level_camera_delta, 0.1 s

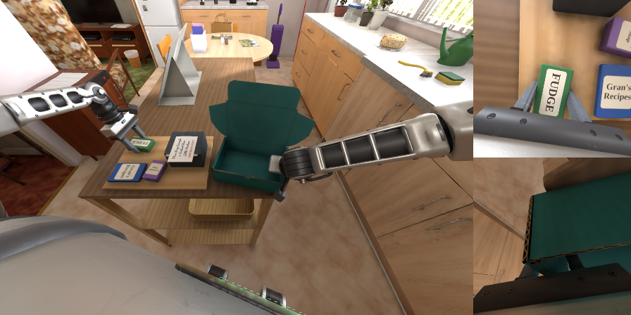R 162 445 317, 13 84 53, -97 1 22, 40. L -378 444 434, 27 96 -4, -16 0 -99, 55. Base. Head 19 50. Camera 1307, 0 77 64, 100 0 0

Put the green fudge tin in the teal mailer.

R500502499500500500500 L500500500500500500488 B500500500 E500500
